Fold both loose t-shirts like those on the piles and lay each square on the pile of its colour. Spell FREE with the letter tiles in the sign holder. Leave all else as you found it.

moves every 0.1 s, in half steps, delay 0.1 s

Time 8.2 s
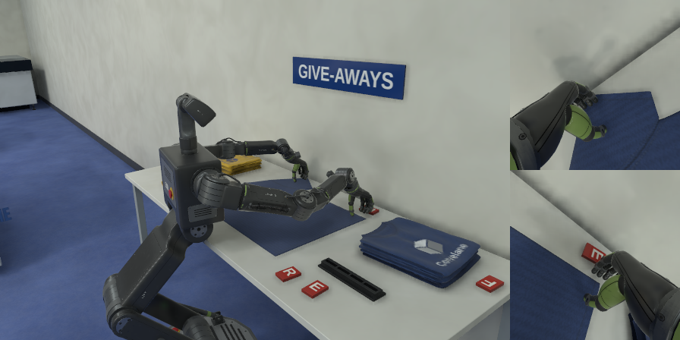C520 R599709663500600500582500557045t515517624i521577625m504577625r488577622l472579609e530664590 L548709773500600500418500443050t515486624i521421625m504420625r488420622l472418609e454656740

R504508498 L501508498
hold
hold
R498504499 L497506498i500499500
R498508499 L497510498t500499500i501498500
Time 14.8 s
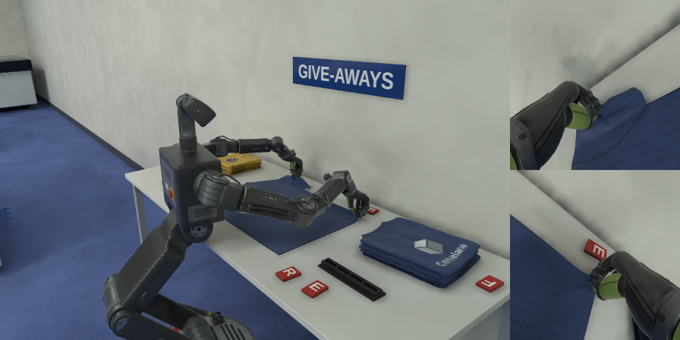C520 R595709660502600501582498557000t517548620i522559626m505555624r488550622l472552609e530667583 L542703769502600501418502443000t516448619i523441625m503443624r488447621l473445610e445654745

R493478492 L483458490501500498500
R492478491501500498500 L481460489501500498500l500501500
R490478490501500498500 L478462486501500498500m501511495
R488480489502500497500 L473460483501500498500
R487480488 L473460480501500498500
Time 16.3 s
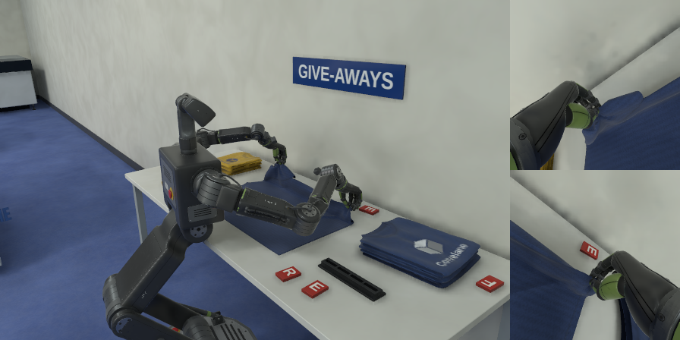C520 R586698652507600505582491557000t517548620i522559626m505555624r488550622l472551609e530667568 L520680755508600505419510443000t516447619i523440626m503445624r488448621l473446610e422646753

R482494487 L461490472
R485496489501500498500 L469494477501500498500
L484496488
hold
hold
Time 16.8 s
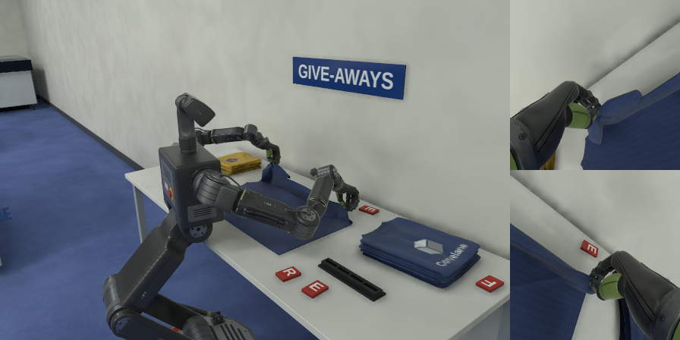C520 R583697650509599506582490556000t517548620i522559626m505555624r488550622l472551609e529668564 L512679750509599506419511443000t516447619i523440626m503445624r488448621l473446610e415645754

R498498499
hold
hold
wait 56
R492500491501500498500 L484502488
R483504485 L468506479
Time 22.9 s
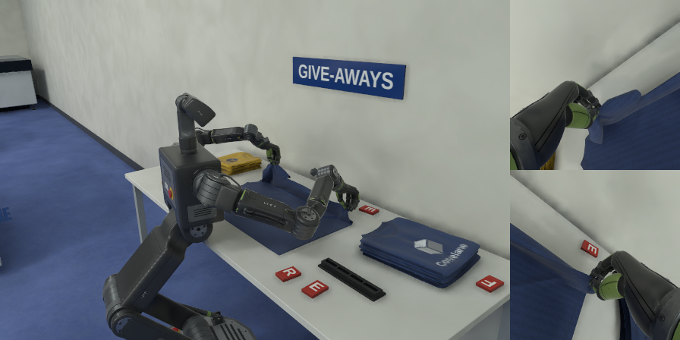C520 R583697650508599506582490557000t517548621i522559626m505555624r488550622l472551609e529668564 L513679750509599506419511443000t516447619i523440626m503445624r488448621l473446610e415645754

R480504480502500497500 L461508476
R480504480 L462510477501500498500
R482506484501500498500 L465512480
R483508485501500498500 L468514479
R485508487 L470516480
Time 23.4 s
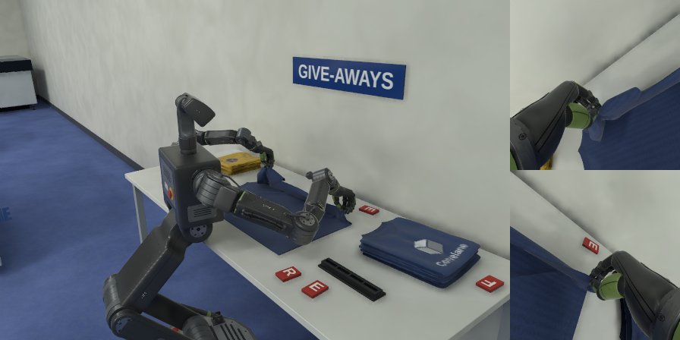C520 R578699646511599507582487556000t517548621i522559626m505555624r488550622l472551609e527670558 L504682745510599507419512443000t516447619i523440626m503445624r488448621l473446610e407645754

R486508485501500498500 L471516481
R485506487 L473516483501500498500
R484508488 L473518483
R487508488 L476520482
R488508489501500498500 L477524483
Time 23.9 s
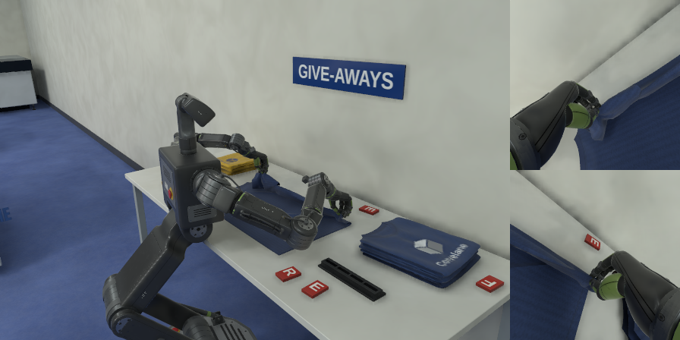C520 R574701643512599508581486556000t517548621i522559626m505555624r488550622l472551609e526672554 L496687740511599507419513443000t516447619i523440626m503445624r488448621l473446610e401646753

R488510489 L477526483
R487510491 L476526485501500498500
R488510489 L478530486
R490510490501500498500 L479532487
R489512492 L482532487
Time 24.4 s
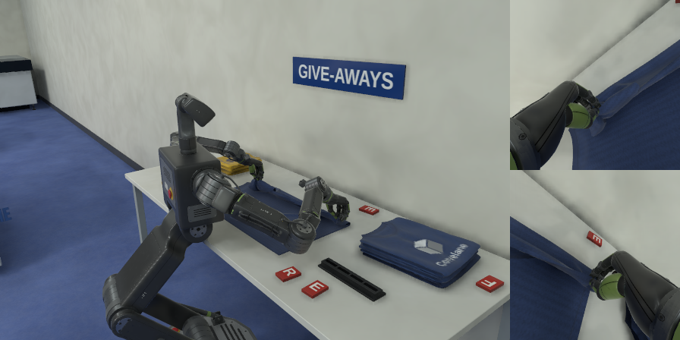C520 R571704641512599508581485556000t517548621i522559626m505555624r488550622l472551609e524674550 L491695736511599508419513443000t516447619i523440626m503445624r488448621l473446610e396646752

R490510493 L484532488501500498500
R495506494 L490520493
hold
R498498499
hold
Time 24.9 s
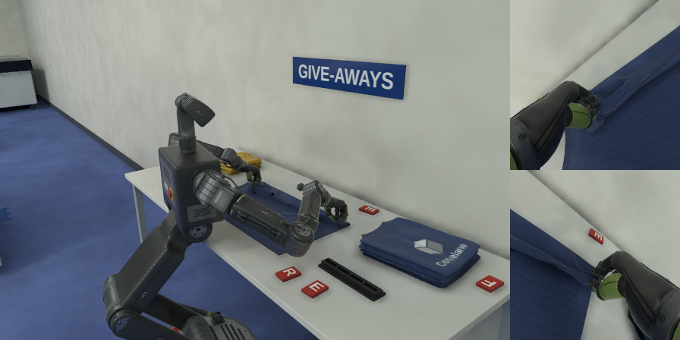C520 R570707640513599509581484556000t517548621i522559626m505555624r488550622l472551609e522675548 L488702734512599508419514443000t516447619i523440626m503445624r488448621l473446610e394647752

hold
hold
hold
R500496497
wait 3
R495500494 L492502491499504502500
R487502491 L484504488498506503500
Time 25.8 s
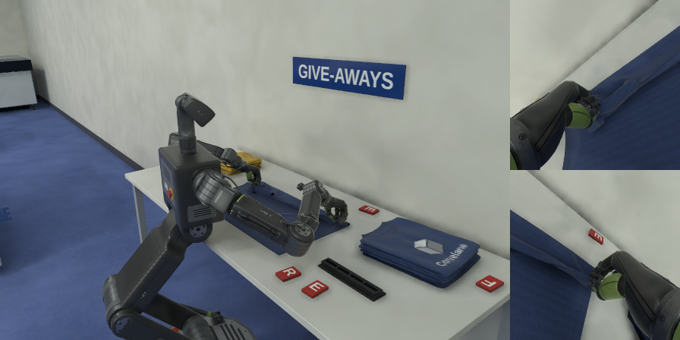C520 R570707640513599509581484556000t517548621i522559626m505555624r488550622l472551609e523675548 L488702734512599508419514443000t516447619i523440626m503445624r488448621l473446610e394647752

R485502489 L482506487498508506500
R485500489 L482506487496508505500
R487500488 L482506487496508505500
R488502489 L482506487498506503500
R487502491 L482506487498506503500
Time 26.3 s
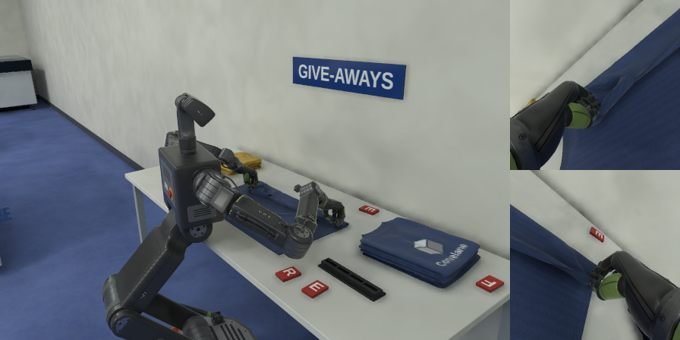C520 R566707637513599509581484556000t517548621i522559626m505555624r488550622l472551609e521675545 L483704731508600504414509449000t516447619i523440626m503445624r488448621l473446610e391646751

R485502489 L482506487498508506500
R485502489 L482506487498508506500
R487500491 L484504488496508505500
R492500494 L489502492
hold
